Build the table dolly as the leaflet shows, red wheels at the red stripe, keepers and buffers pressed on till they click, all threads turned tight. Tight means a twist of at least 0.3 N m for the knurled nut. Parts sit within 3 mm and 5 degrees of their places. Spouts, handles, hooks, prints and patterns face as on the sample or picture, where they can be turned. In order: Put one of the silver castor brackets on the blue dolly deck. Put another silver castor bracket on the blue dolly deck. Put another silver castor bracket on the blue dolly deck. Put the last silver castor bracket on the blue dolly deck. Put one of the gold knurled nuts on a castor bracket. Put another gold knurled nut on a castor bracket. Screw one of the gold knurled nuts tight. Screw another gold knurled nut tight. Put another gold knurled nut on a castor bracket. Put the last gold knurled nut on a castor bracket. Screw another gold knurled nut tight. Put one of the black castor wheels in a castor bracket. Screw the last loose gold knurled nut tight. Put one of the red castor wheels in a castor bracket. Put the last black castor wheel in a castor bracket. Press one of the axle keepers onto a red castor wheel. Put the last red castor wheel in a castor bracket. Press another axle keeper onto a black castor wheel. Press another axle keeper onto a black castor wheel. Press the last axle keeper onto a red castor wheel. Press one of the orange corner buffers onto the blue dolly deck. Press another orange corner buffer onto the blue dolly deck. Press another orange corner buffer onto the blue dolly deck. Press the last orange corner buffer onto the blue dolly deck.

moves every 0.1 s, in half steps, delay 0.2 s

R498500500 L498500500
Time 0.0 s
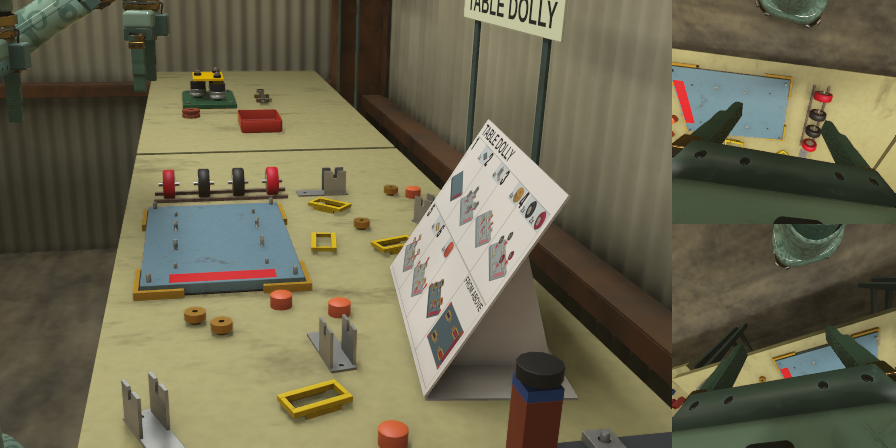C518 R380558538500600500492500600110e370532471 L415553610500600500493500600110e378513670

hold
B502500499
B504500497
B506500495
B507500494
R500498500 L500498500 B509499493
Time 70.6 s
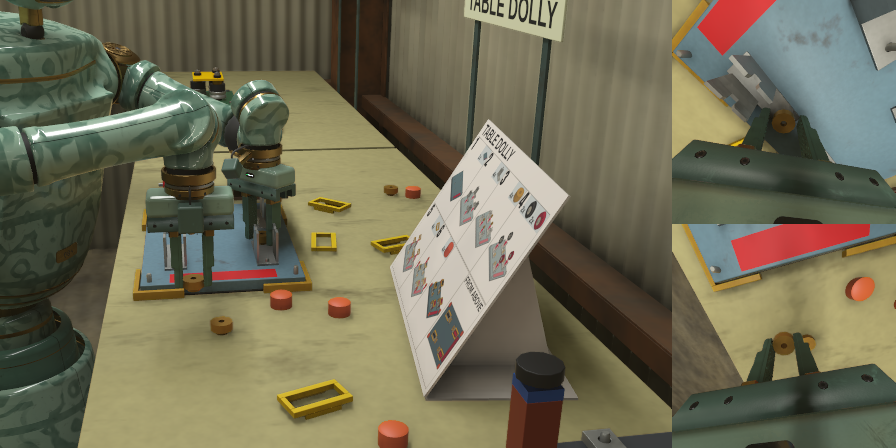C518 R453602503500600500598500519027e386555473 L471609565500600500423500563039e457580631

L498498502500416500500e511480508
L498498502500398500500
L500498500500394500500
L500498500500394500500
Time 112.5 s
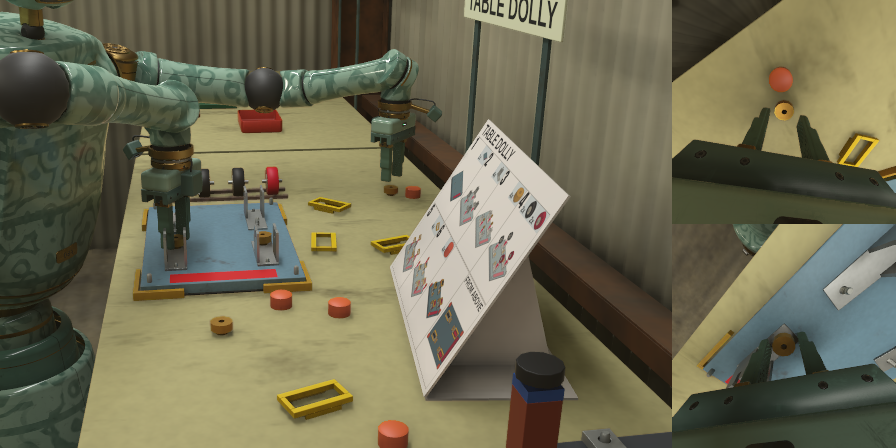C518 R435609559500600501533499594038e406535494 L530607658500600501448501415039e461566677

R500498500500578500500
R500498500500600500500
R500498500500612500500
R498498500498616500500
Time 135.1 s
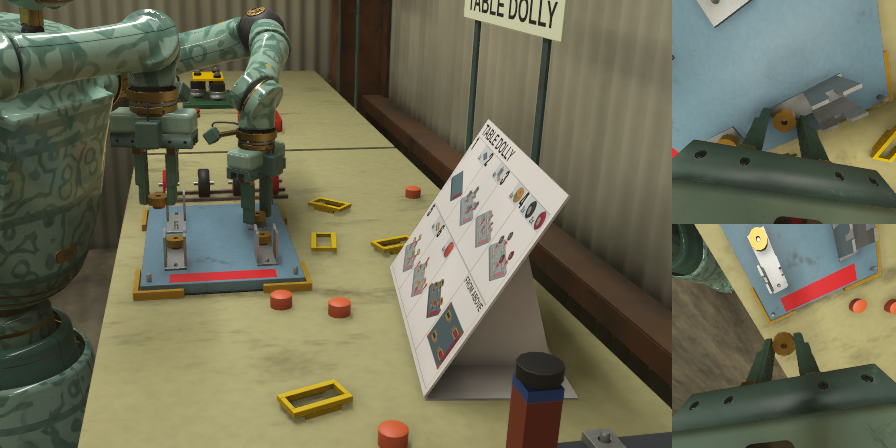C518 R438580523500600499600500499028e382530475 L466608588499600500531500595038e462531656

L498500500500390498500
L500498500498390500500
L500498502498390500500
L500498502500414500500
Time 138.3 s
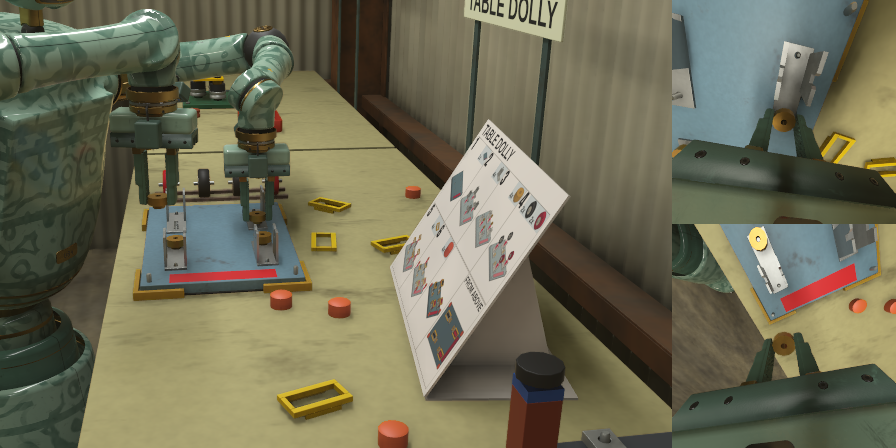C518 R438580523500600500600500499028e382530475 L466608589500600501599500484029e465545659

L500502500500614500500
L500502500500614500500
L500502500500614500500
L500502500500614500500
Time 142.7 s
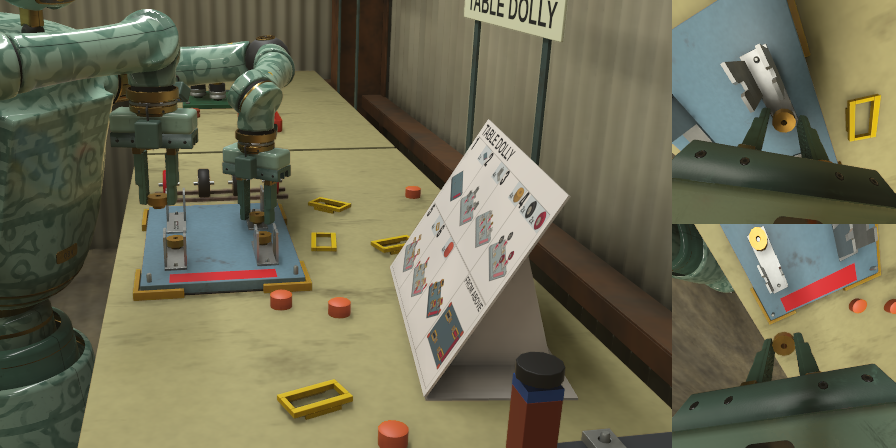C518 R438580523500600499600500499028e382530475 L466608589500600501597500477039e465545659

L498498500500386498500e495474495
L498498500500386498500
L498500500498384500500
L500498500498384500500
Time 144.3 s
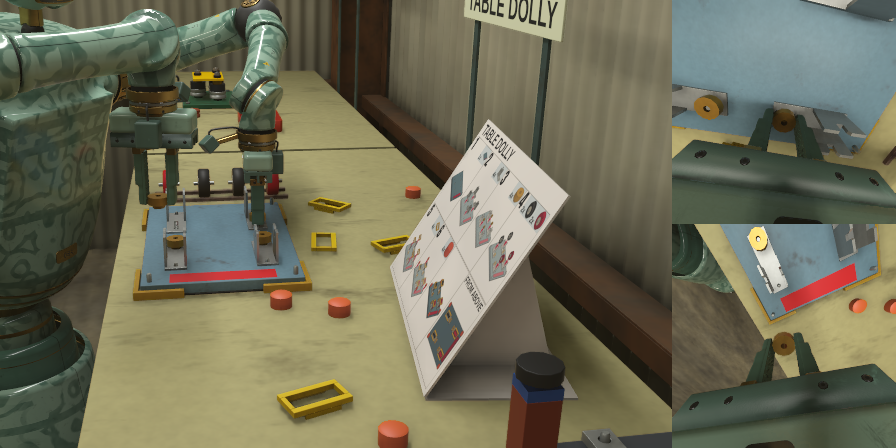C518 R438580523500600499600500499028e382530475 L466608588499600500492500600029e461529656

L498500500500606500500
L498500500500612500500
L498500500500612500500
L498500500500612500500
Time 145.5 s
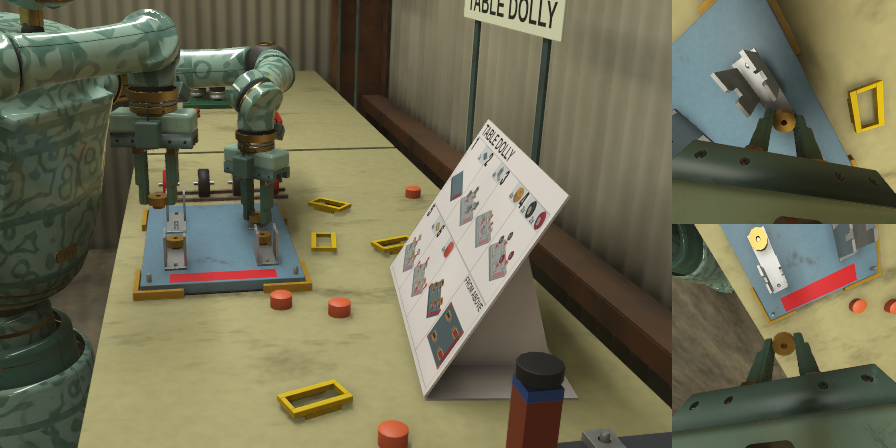C518 R438580523500600500600500499028e382530475 L466609589500600501560500420029e465552660

L500500500500614500500
L500500500500612500500
L500500500500612500500
L500500500500612500500
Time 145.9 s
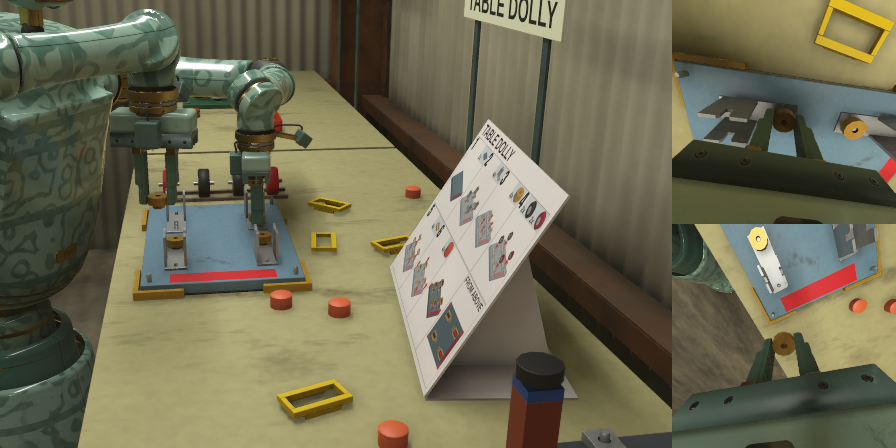C518 R438580523500600500600500499028e382530475 L466609589501600500478500402029e465560660

L500500500500612500500
L500500500500614500500
L500500500500614500500
L500500498500612500500
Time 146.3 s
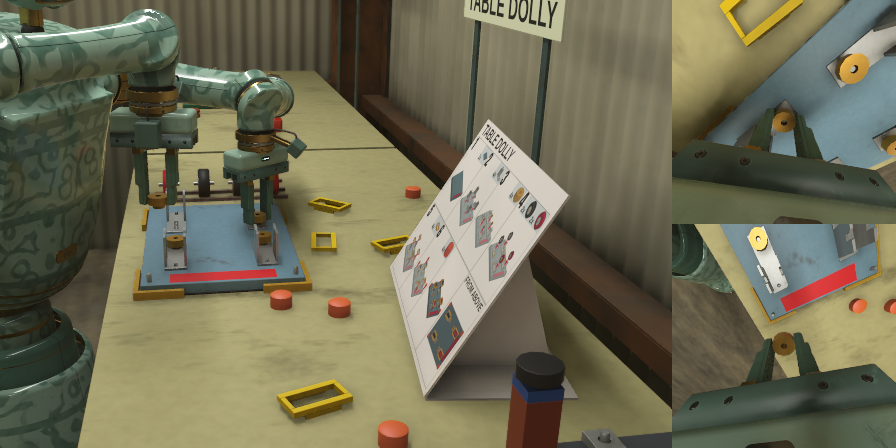C518 R438580523500600500600500499028e382530475 L466609589501600500417500444029e464567659

L498500498500612500500e492540487
L498500498500614500500
L498500498500614500500
L498500498500614500500
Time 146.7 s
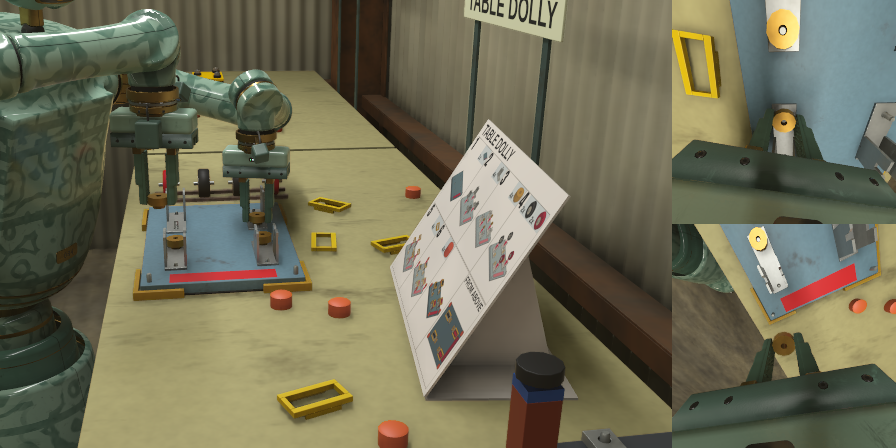C518 R438580523500600500600500499028e382530475 L466609589500600500404500527029e463576657

L498500498500586500500e490530487
L498500498500540500500
L498500498500510500500
hold
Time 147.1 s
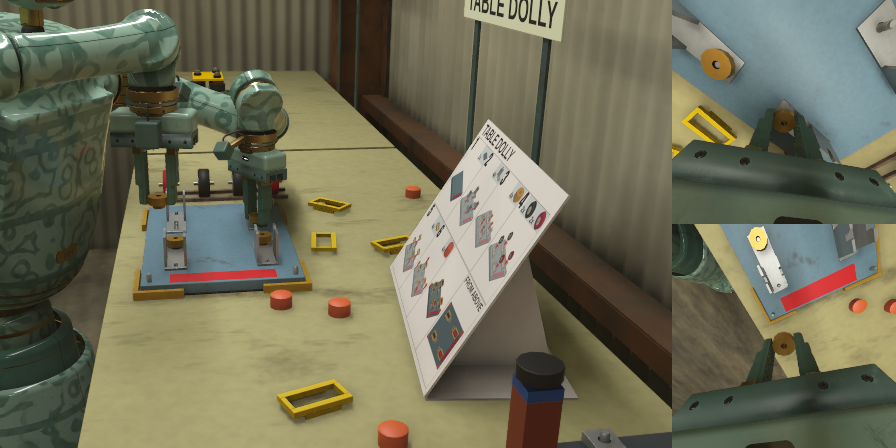C518 R438580523500600499600500499028e382530475 L466609589500600500437500577029e461581655

hold
L498500498500500500510
hold
hold
hold
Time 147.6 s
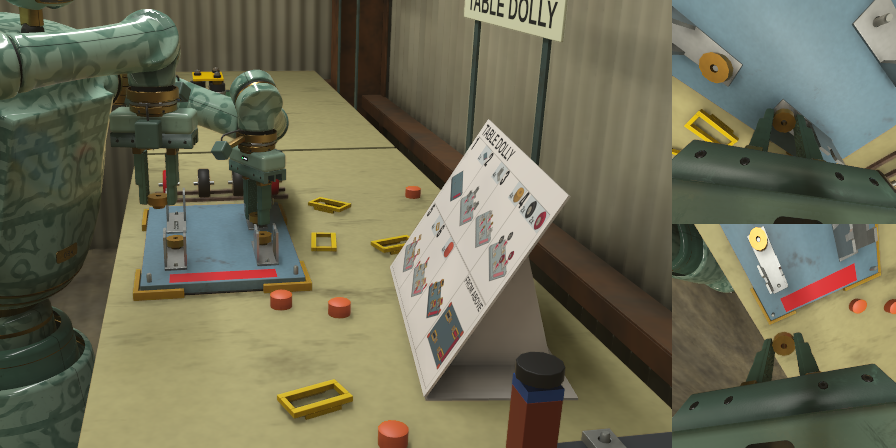C518 R438580523500600499600500499028e382530475 L466609589500600500437500578039e461581655

L498498502500474500500
L500498502500428500500
L500498500500396500500
L498498500500386500500e510468511
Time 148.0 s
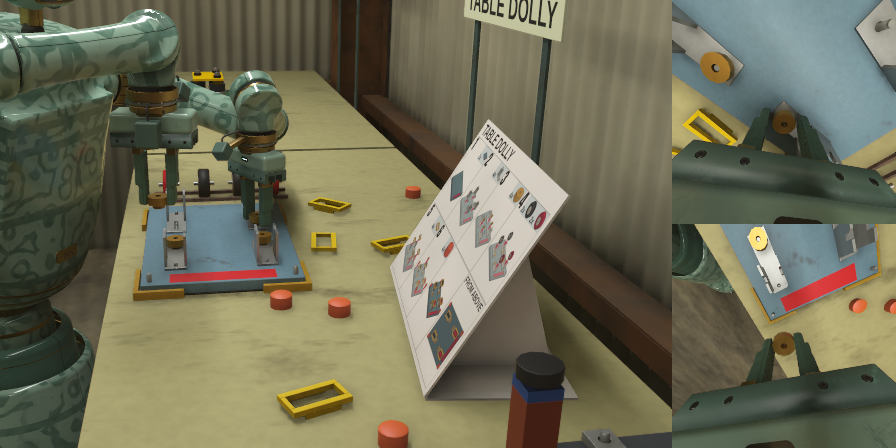C518 R438580523500600499600500499028e382530475 L466609589500600500426500567039e462579656

L498498500500386500500
L500498500500388500500
L500498502500386498500
L500498502500386498500
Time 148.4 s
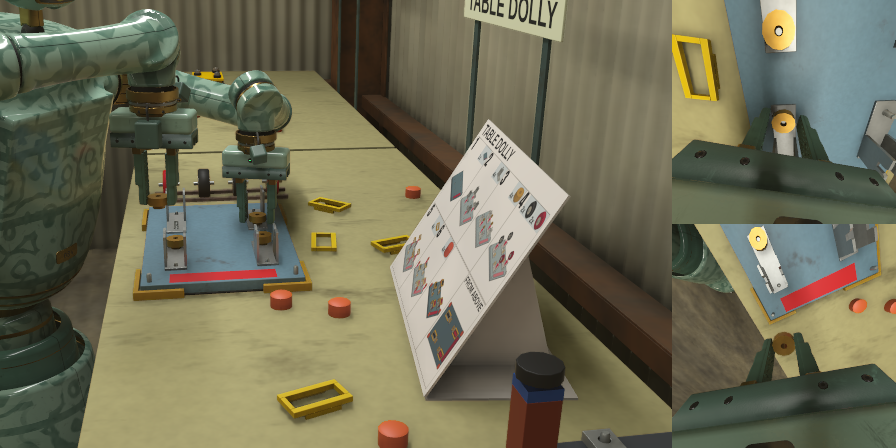C518 R438580523500600499600500499028e382530475 L466609588500600500401500487039e464571658

L498498500498386500500e503468508
L498498500498388500500
L498498502500388500500
L498498502500386500500
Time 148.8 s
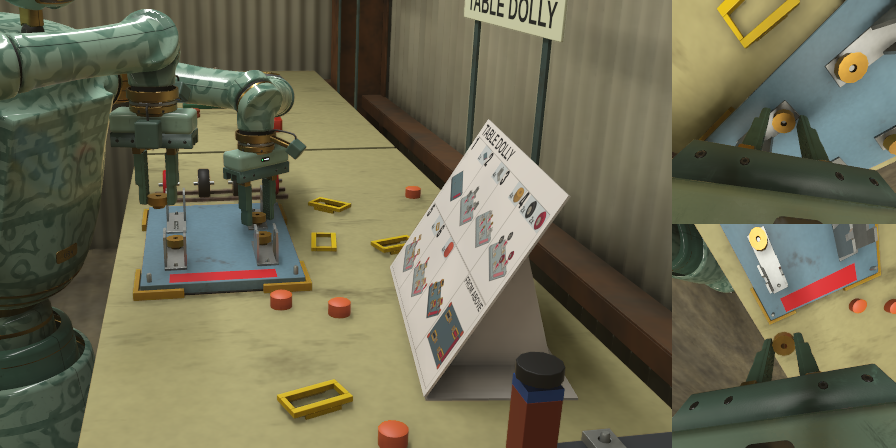C518 R438580523500600499600500499028e382530475 L466609589501600500456500410039e465562660

L500498500500386500500
L500498500500388500500
L498498500500386500500
L498498500500388500500e500470498
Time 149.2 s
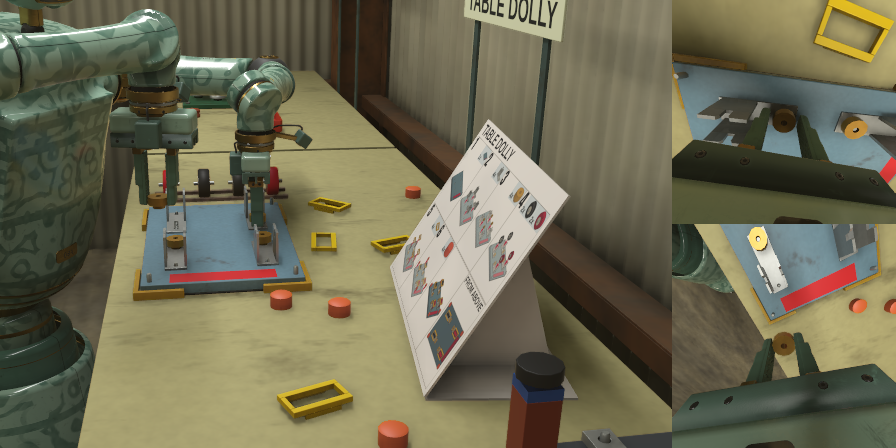C518 R438580523500600499600500499028e382530475 L467609589501600500540500409039e465554660

L498498500500388500500
L498498500500386500500
L498498500500386500500
L498498502500386500500
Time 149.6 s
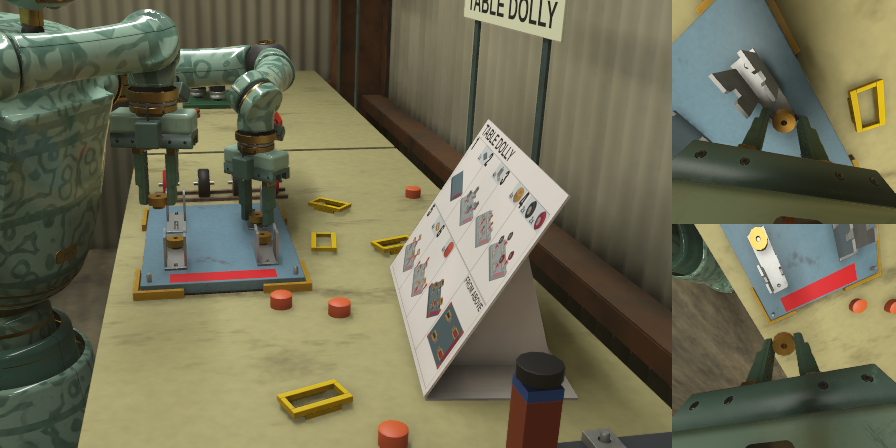C518 R438580523500600499600500499028e382530475 L466609589500600501596500472039e465546659

L500498500498388500500
L498498500498386500500
L498498500500386500500
L498498500500386500500
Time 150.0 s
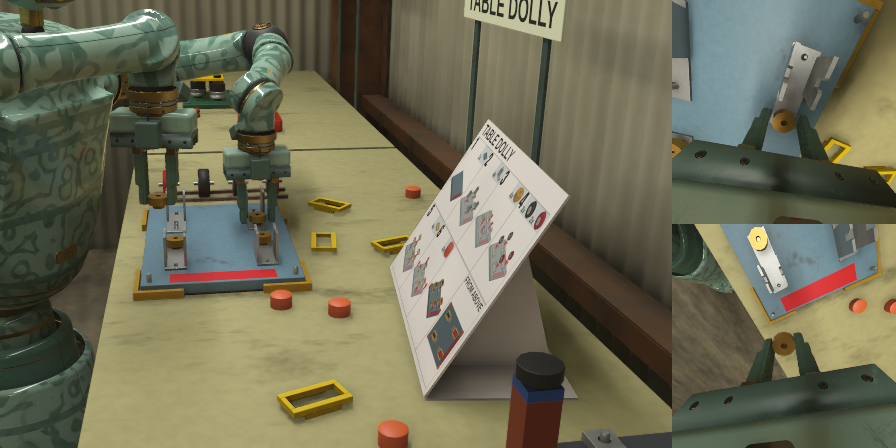C518 R438580523500600499600500499028e382530475 L466609589500600500589500546039e464538658

L500498500500414500500
L500498500500460500500
L498498500500490500500
hold
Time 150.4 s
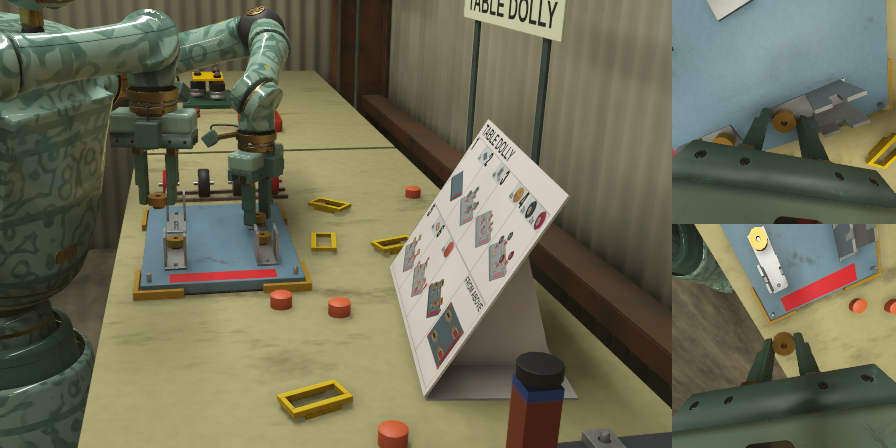C518 R438580523500600499600500499028e382530475 L466609588500600500536500593039e462532657

hold
L500500500500540500461
L500500502500582500500
L498498500500602500500
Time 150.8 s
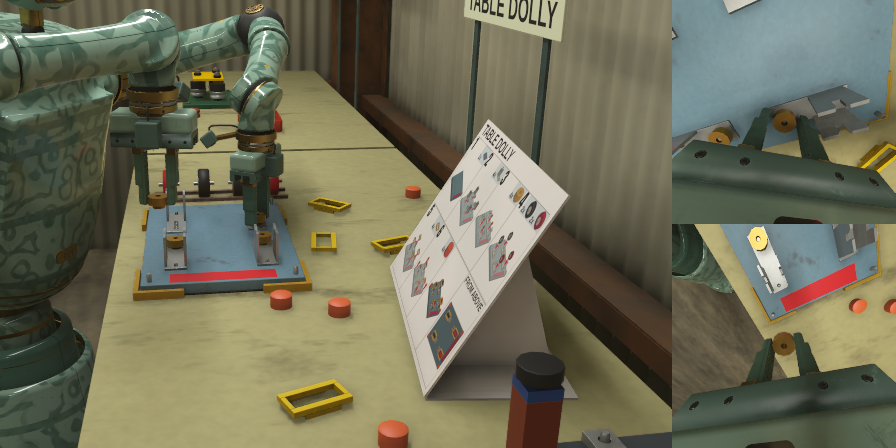C518 R438580523500600499600500499028e382530475 L466609588500600500539500592039e462534657

L498500500500612500500
L498500500500616500500
L498500500500616500500
L498500500500616500500
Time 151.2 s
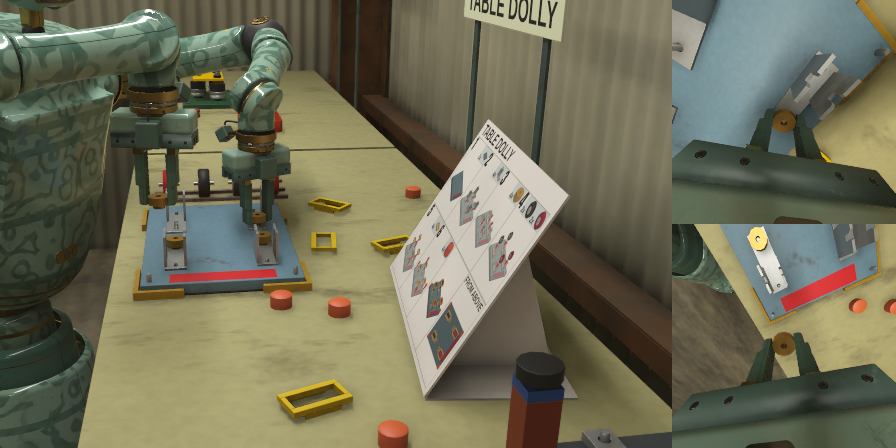C518 R438580523500600500600500499028e382530475 L466609589500600500593500536028e464541659

L498500500500616500500
L498500500500616500500
L498500500500616500500
L498500500500616500500
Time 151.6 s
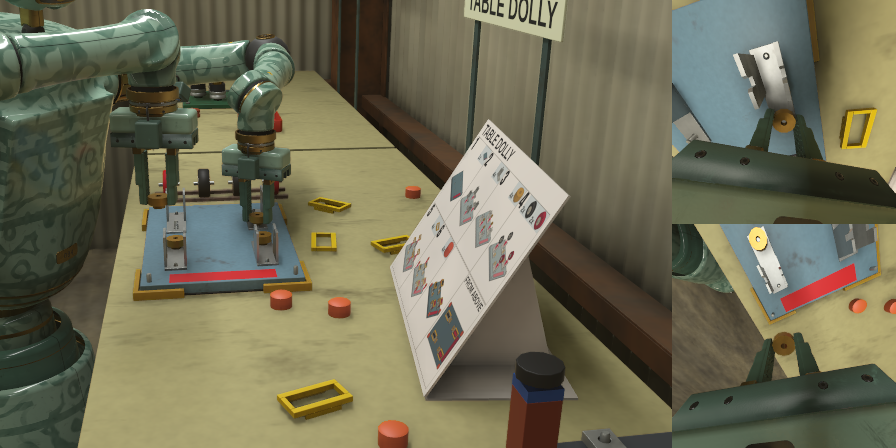C518 R438580523500600500600500499028e382530475 L466609589501600500581500441028e465550660

L498500500500616500500
L498500500500616500500
L498500500500616500500
L498500500500616500500
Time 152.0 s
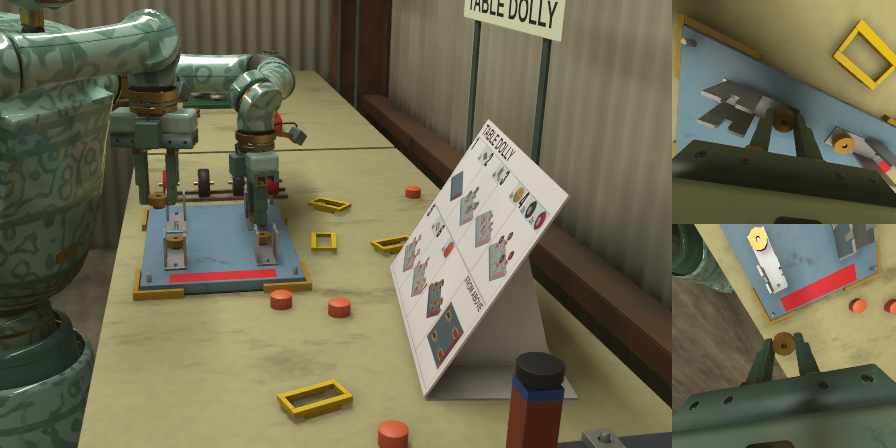C518 R438580523500600500600500499028e382530475 L466609589501600500516500401028e465558660

L498500500500614500500
L498500500500616500500e495542493
L498500500500616500500
L498500500500616500500
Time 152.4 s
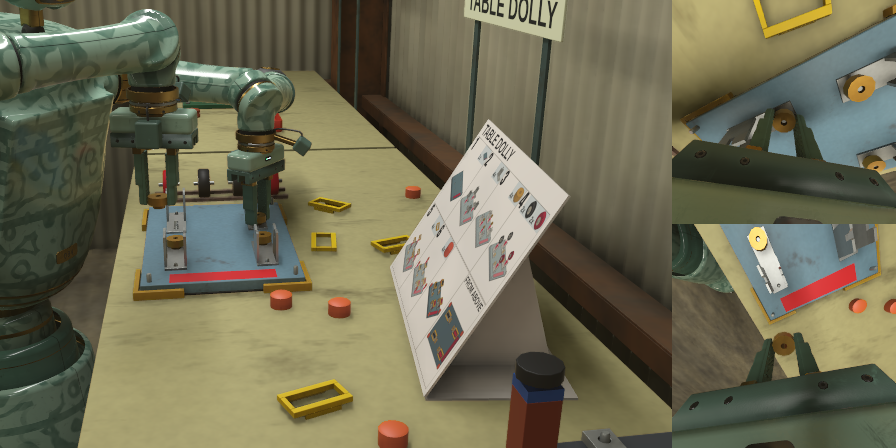C518 R438580523500600500600500499028e382530475 L466609589500600500434500425028e465566659

L498500500500616500500
L498500500500614500500e490540487
L498500500500616500500
L498500500500616500500
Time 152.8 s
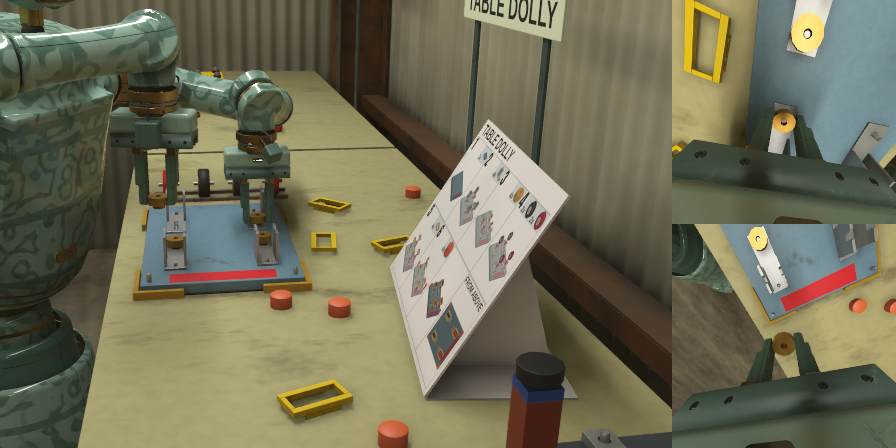C518 R438580523500600500600500499028e382530475 L466609589500600500400500504028e463574657

L498500500500606500500
L498500500500566500500
L498500498500522500500
hold
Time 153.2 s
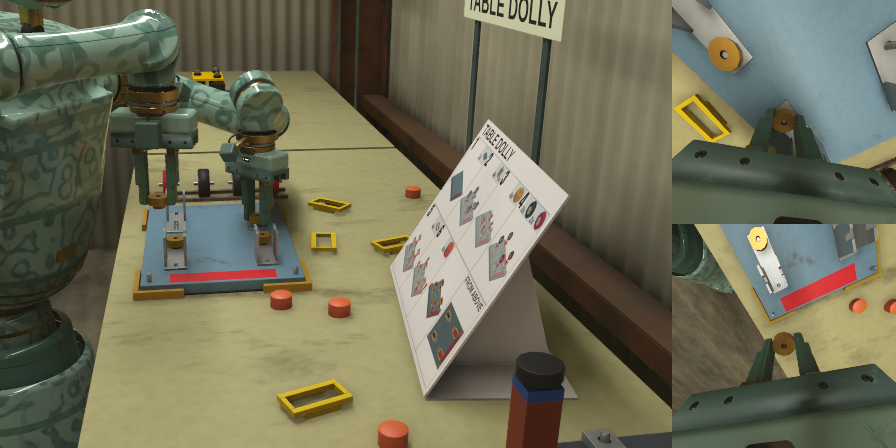C518 R438580523500600500600500499028e382530475 L466609589500600500436500577028e461580655

hold
L498500500500500500510
hold
hold
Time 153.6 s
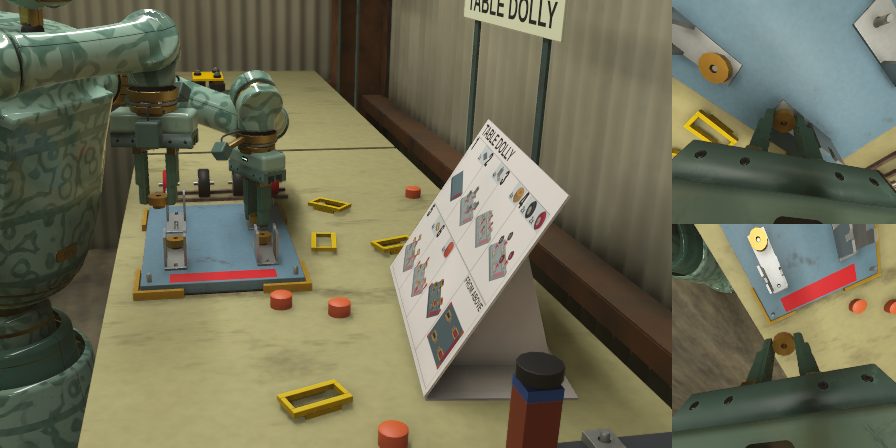C518 R438580523500600499600500499028e382530475 L466609589500600500437500578029e461580655

L500498500
L500498500500492500500
L500498500500452500500e503492506
L500498500500408498500
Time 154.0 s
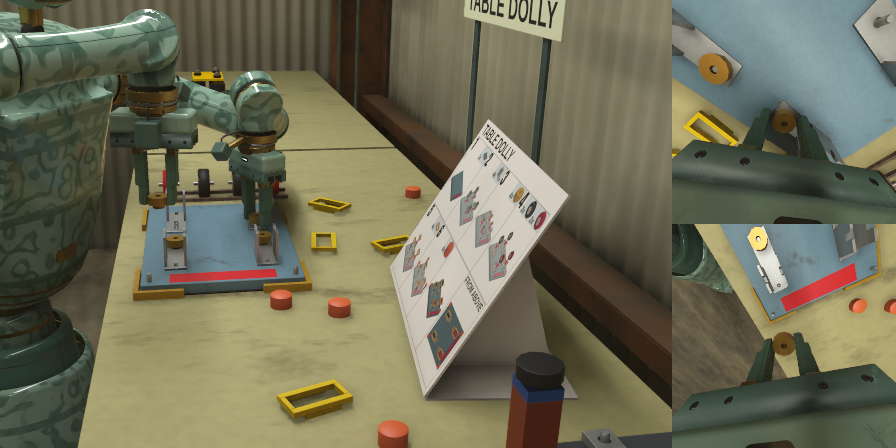C518 R438580523500600499600500499028e382530475 L466609589500600500431499573038e461580655

L498498500500390498500
L498498502498386500500
L500498502498386500500e508470513
L500498500500388500500
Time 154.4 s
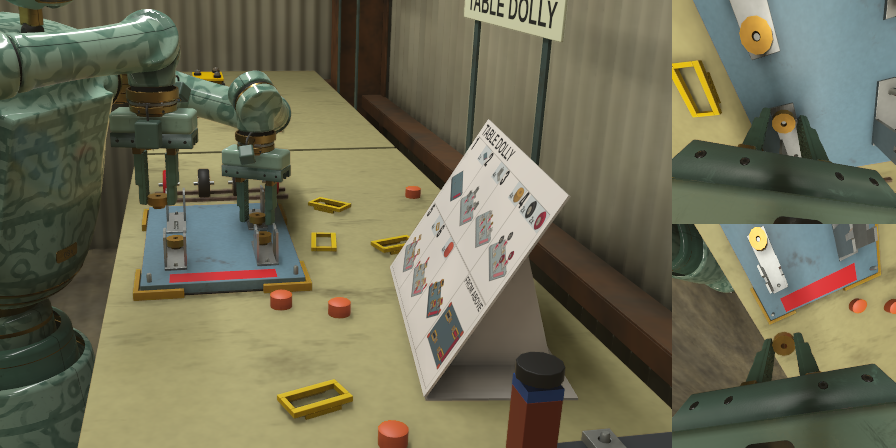C518 R438580523500600499600500499028e382530475 L466609589500600500400500509038e463573658

L498498500500386500500
L498498502500386500500
L498498502500386500500
L500498500500388500500e503470504
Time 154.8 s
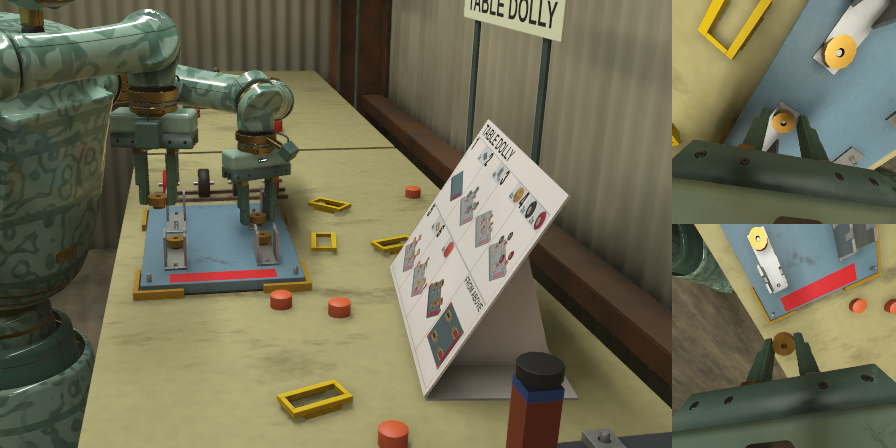C518 R438580523500600499600500499028e382530475 L466609589501600500430501429038e465565659

L500498500500386500500
L498498500500386500500
L498498502500386500500
L498498502500388500500
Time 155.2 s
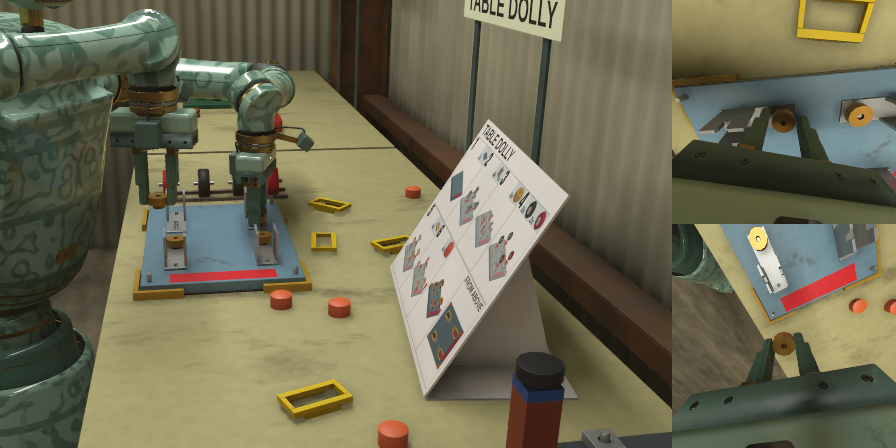C518 R438580523500600499600500499028e382530475 L466609589501600501520500402038e465557660

L498498500500388500500
L498498500500386500500
L498498500500386500500
L498500500500388500500
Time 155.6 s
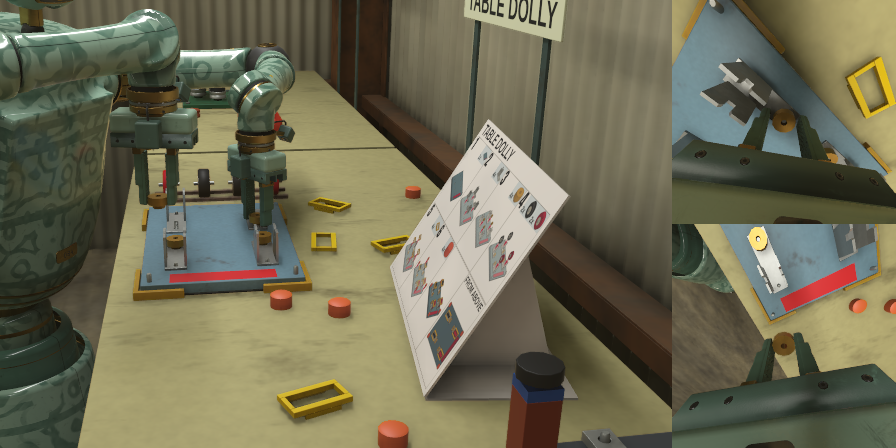C518 R438580523500600499600500499028e382530475 L466609589500600501582500443038e465549660

L498500500500386500500
L500498500500386500500
L500498500500386500500
L498498500500388500500
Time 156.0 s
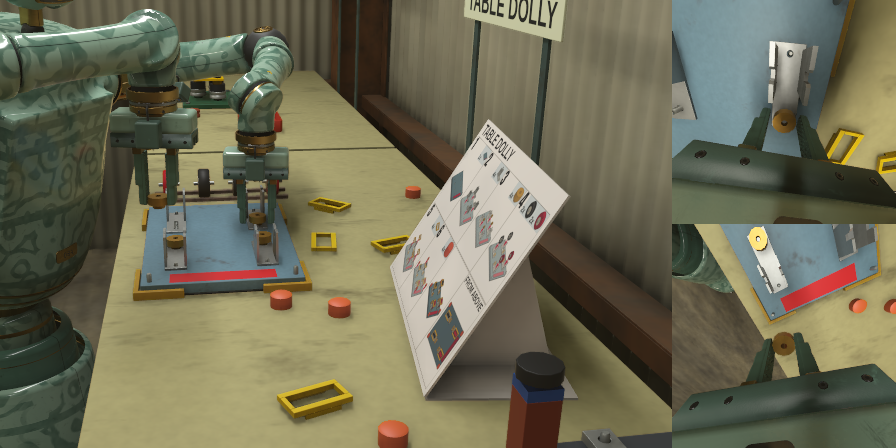C518 R438580523500600499600500499028e382530475 L466609589500600501593500537038e464541659

L498498500500388500500
L498498500500394500500
L500498500500436500500
L500498500500478500500
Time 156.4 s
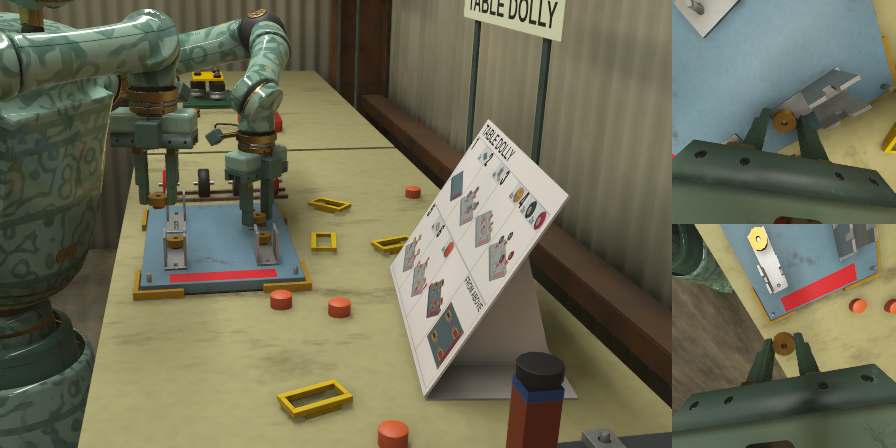C518 R438580523500600499600500499028e382530475 L466609588499600500539500592038e462533657

hold
hold
L498498502500540500462
L498498502500582500500
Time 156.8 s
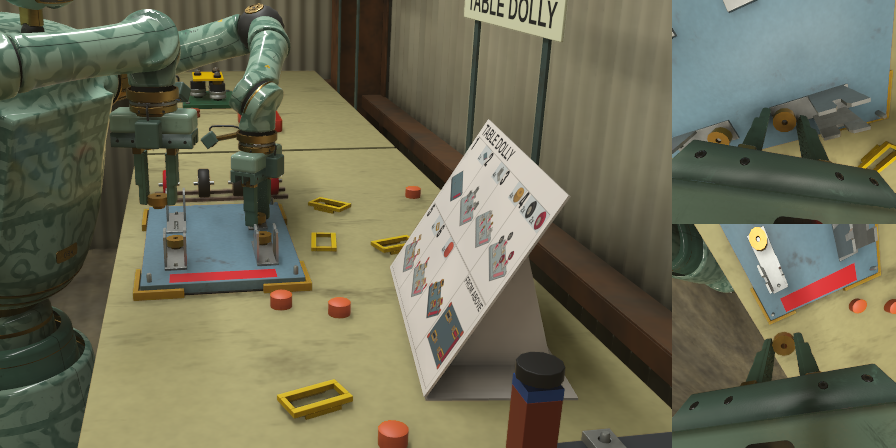C518 R438580523500600499600500499028e382530475 L466609588499600500540500592038e462532656

L498500502500602500500
L498500500500612500500
L498500500500616500500
L498500500500616500500
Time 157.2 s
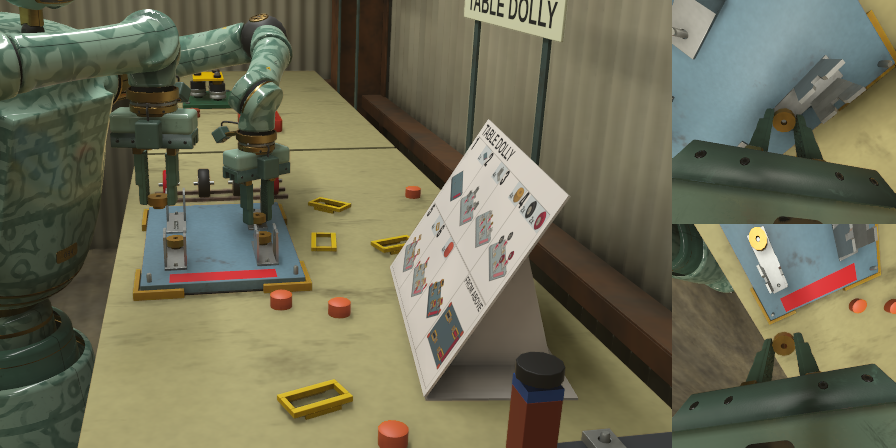C518 R438580523500600500600500499028e382530475 L466609589500600501593500536029e464539658

L498500500500616500500
L498500500500616500500
L500500500500616500500
L500500500500614500500
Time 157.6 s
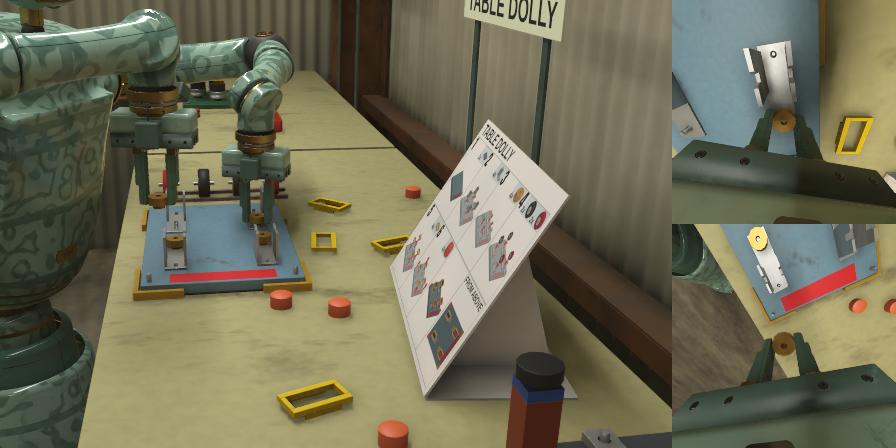C518 R438580523500600500600500499028e382530475 L466609589501600501587500450028e465547660

L500500500500614500500
L500500500500616500500
L500500500500616500500
L500500500500616500500
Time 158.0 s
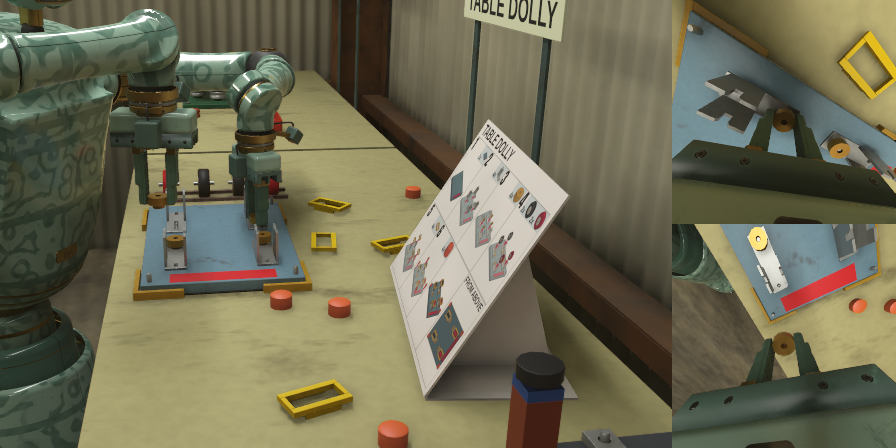C518 R438580523500600500600500499028e382530475 L466609589501600500527500404028e465555660

L500500500500616500500e497544496
L500500500500614500500
L500500500500616500500
L500500500502616500500
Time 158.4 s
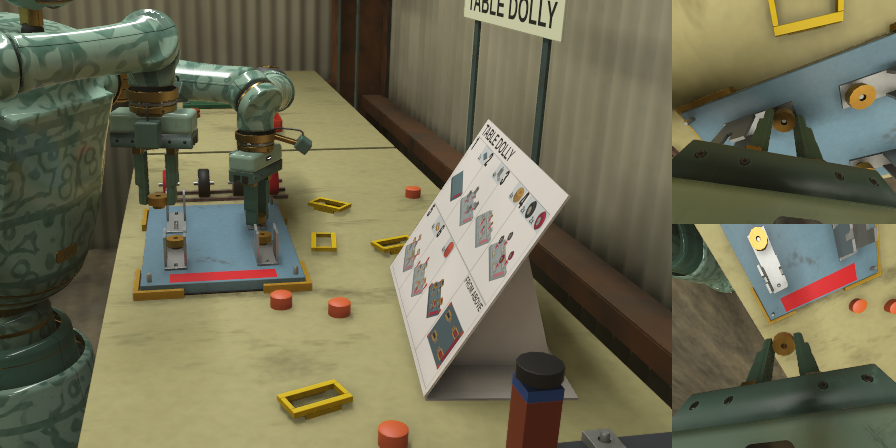C518 R438580523500600500600500499028e382530475 L466609589501600500443500418028e465564660

L500500500500616500500
L498500498500616500500
L498500498500614500500e492542487
L498500498500616500500
